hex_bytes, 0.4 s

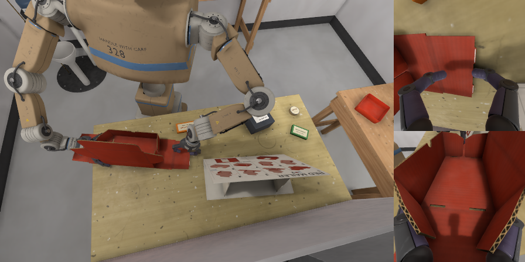R -380 875 276, 88 47 1, 1 1 -100, 126, tips 0 -87 137, 0 79 141. L -16 879 264, -22 97 -9, 97 21 -9, 45, tips 0 31 133, 0 -31 131. Base. Camera 889, 5 91 40, 100 -5 0

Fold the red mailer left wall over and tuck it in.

7F17ED7E48318107E60008008188108007CD8057D65A97399C87D4801A6F80080D7F0800800800800800800
